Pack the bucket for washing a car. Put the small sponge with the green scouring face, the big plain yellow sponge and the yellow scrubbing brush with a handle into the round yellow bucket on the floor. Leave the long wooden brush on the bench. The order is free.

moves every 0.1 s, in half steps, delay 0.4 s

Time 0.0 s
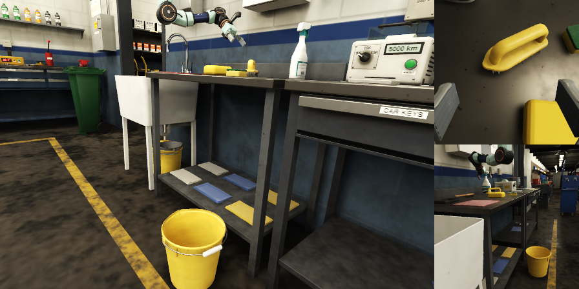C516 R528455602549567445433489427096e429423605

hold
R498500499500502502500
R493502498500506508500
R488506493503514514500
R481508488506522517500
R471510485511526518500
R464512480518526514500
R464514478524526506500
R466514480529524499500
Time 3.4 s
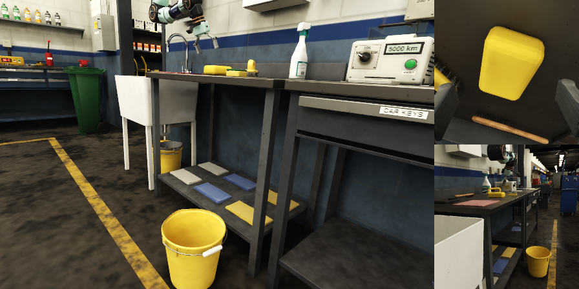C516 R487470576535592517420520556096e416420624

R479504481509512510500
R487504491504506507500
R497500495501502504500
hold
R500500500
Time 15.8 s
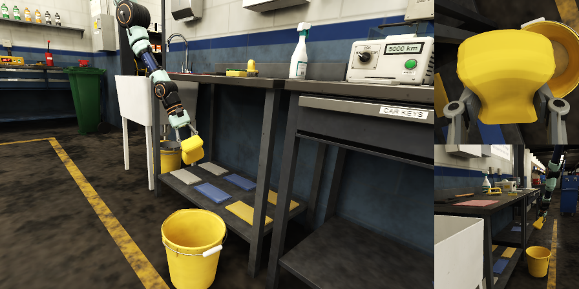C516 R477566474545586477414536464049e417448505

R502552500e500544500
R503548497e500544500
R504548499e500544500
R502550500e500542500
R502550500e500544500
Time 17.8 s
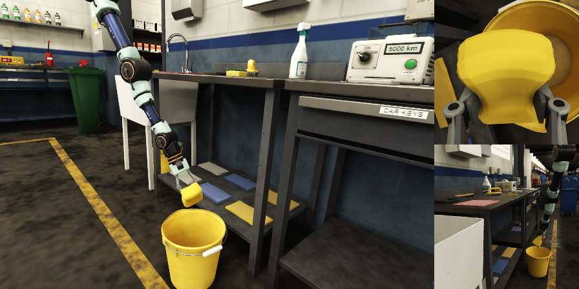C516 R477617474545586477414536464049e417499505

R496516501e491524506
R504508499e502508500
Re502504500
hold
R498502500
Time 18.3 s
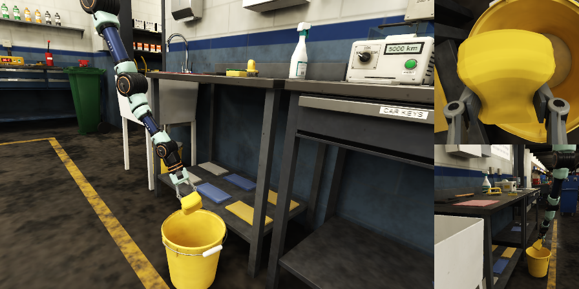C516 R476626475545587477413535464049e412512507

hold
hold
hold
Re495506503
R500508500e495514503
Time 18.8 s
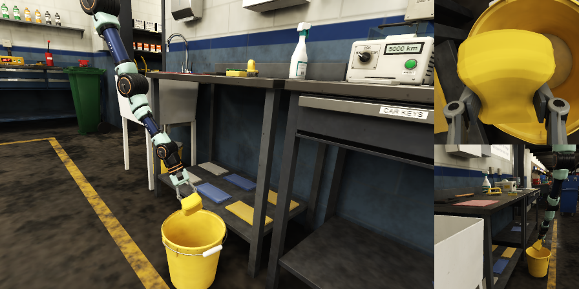C516 R477627474545586477414536464049e412513507

R498524500e498524500
R500538500e515528492
R502550500e538518480
R504554499e530526486
R503552497e507540496
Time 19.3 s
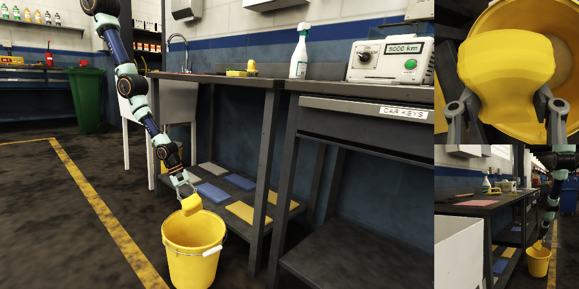C516 R477628474545586477414535464049e412514507

R498552500e500544500
R502550500e500544500
R506548499e500544500
R503548497e500544500
R501546498e500542500
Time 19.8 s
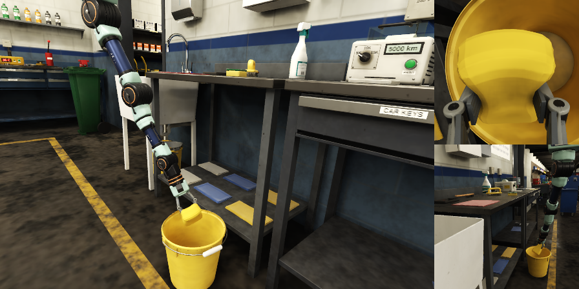C516 R476641474545586477414536464049e417522505

R502536500e460566521
R502520500e460548523
hold
hold
hold
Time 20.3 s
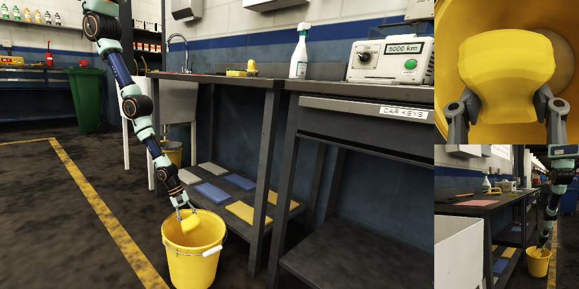C516 R477653474545586477414536464049e417535505

hold
hold
hold
R502500500500500500540
R500500500500500500540
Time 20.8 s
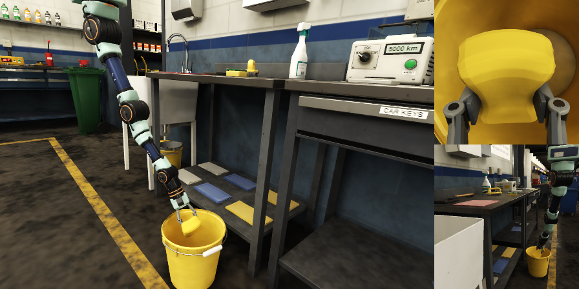C516 R477654474545586477414536464049e412541507

R500500500500500500540
R498500500500500500536
hold
R500500500
hold
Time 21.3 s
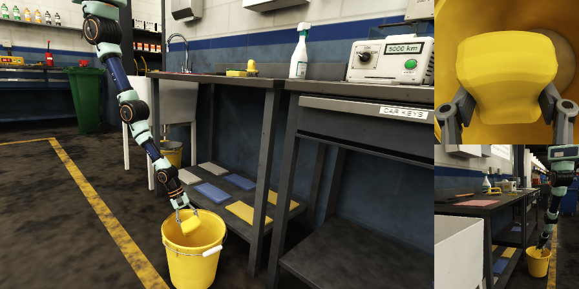C516 R477654474545586477414536464065e412541507

hold
hold
hold
hold
hold
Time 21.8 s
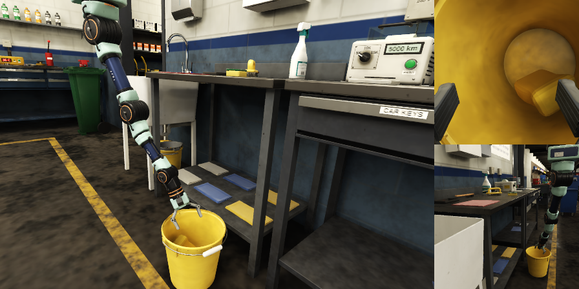C516 R477654474545586477414536464096e412541507

hold
hold
hold
hold
R501482498500502502472
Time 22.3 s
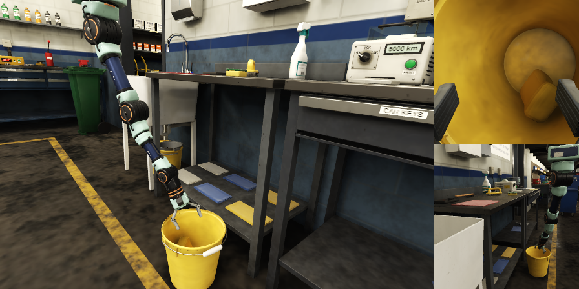C516 R477654474545586477414536464096e412541507

R505460495503502505500
R504432491504504507500
R512410481503506505500
R520398474503506505500
R522396472503508505500
R524398473503512503500
R526396473502512501500
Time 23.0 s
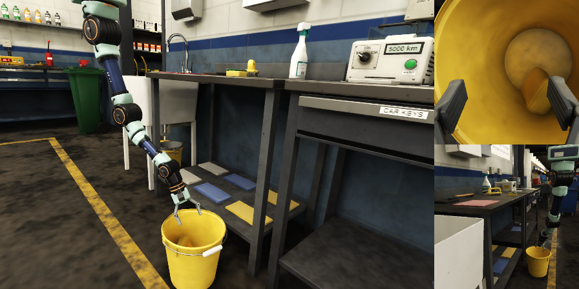C516 R478646473541588478412533466075e401546513

R526398473504514499500
R528398472504516499500
R530398472502516500500
R530396474501516498500
R531398476501516498500
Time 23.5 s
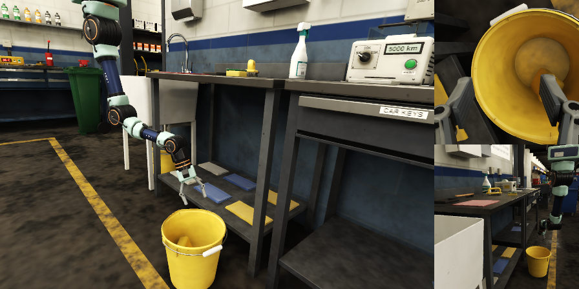C516 R483617466537590477408531475068e396547515

R531400476501518498500
R535396477501518498500
R536396478501516498500
R536398480503516497500
R539396482503516495500
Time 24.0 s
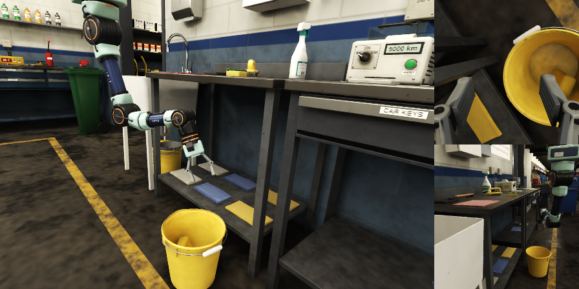C516 R490589460535590474406534490068e403545511

R540398486501514496500
R540398488501514498500
R541400490501512498500
R543398491501512498500
R544398495503512497500
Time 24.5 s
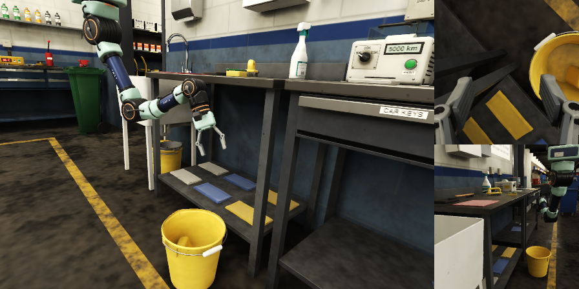C516 R500560454534589470407537506068e417538504

R548400500503512497500
R547402505501512498500
R546404511501510498500
R550404516503508497500
R553404522503508497500
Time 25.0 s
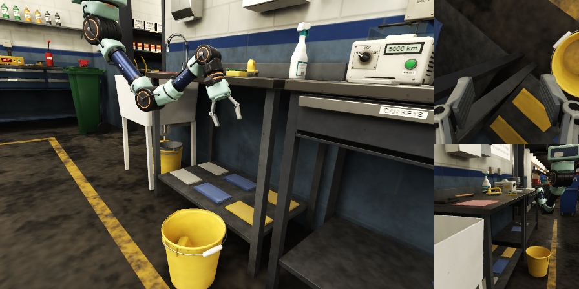C516 R511532452533589468410540518068e435523498

R554410532502508500500
R554414542502506500500
R553420553504504499500
R552424559504504499500
R548434568
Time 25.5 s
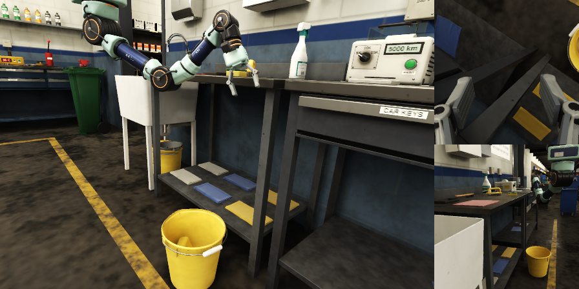C516 R525506455532589467413541527068e451502496

R545440579501502498500
R540448591504502499500
R534456594
R529464596
R522468602502498500500
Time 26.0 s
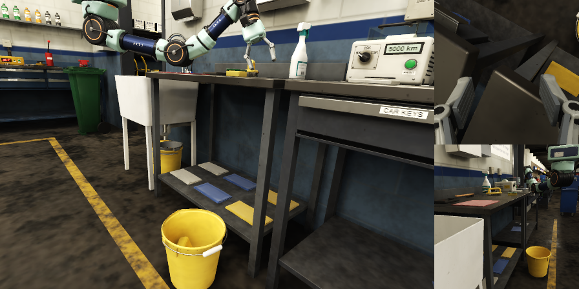C516 R539484470530590468414540532068e462478504

R517472607
R513474606502500501500
R507476608502498501500
R500478605502496501500
R495478609502494501500
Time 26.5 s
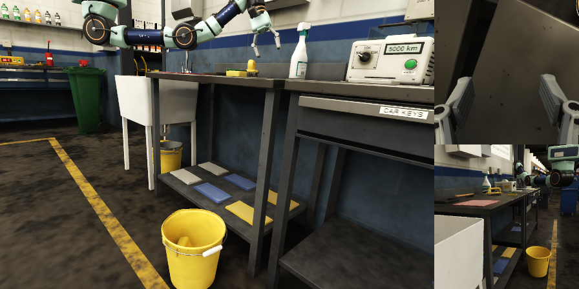C516 R548473497529590469414539534068e467462519

R493476609502492501500
R488476606500490502500
R484476605500488502500
R482478593500488502500
R483478581500488502500
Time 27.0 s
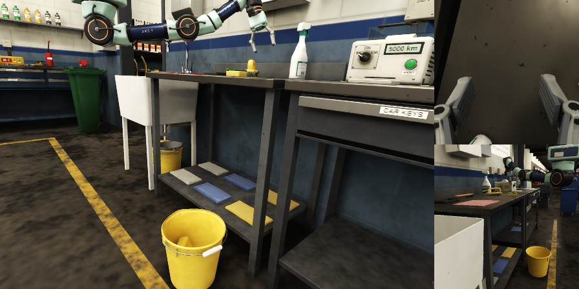C516 R548466526529591471413538532068e466451535

R486482559500492502500
R489488538502494501500
R494494518
R499498504
R500500500500500500500
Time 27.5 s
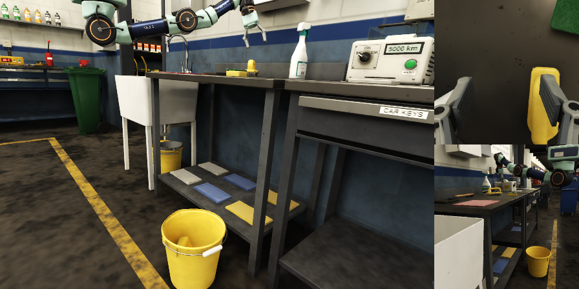C516 R544460553530592474410536523068e461442549

hold
R500500502
R501504510500500498500
R498514525
R496532542500500494500
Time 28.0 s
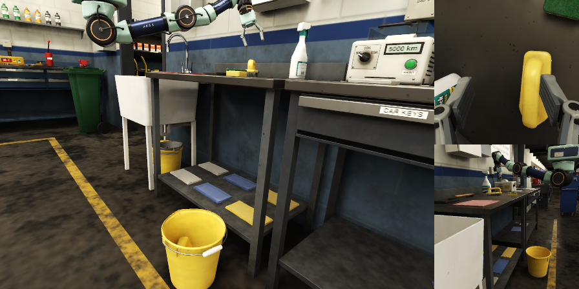C516 R542458558530592476409535521068e460439551

R495546553501500487500
R495558553500500485500
R501562545501500487500
R510556531
R518550520500500498500
